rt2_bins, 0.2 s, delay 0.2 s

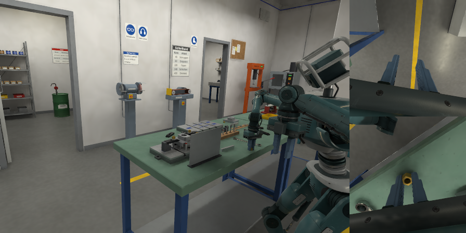R 298 -223 13, -1 0 -100, 85 52 0, 16. L 322 358 225, 0 1 -100, -64 77 0, 33. Base. Camera 587 1086 502, 16 -96 -23, -98 -18 3

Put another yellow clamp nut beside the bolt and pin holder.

0 150 112 155 128 128 128 255 128 128 128 128 128 128 179 128 128 128
